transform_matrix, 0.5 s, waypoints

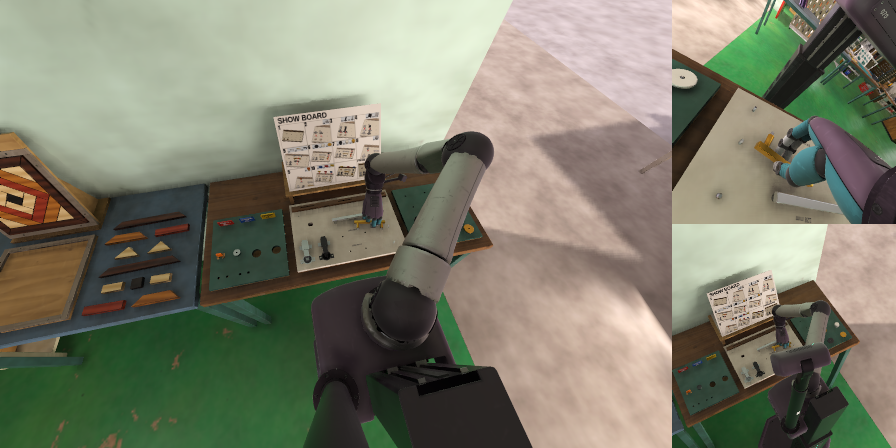R 447 -109 939, 2 0 -100, -98 21 -2, 6, tips 15 37 124, 23 57 125, 6 57 126, -10 42 56, -22 42 51. Base. Head -12 60. Camera 8 139 1752, 49 -10 -87, -20 -98 0
matrix: -0.210 -0.978 0.019 0.447 -0.978 0.210 -0.004 -0.109 0.000 -0.020 -1.000 0.939; gripper: 0.006; thumb: 0.015 0.037 0.124; index: 0.023 0.057 0.125; middle: 0.006 0.057 0.126; ring: -0.010 0.042 0.056; little: -0.022 0.042 0.051
base: 0.000 0.000 0.000
head: -0.201 1.049

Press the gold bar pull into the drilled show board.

matrix: -0.205 -0.978 0.047 0.445 -0.979 0.205 -0.009 -0.106 -0.001 -0.048 -0.999 0.946; gripper: 0.000; thumb: 0.017 0.057 0.117; index: 0.021 0.048 0.121; middle: 0.005 0.047 0.121; ring: -0.010 0.043 0.056; little: -0.021 0.041 0.052
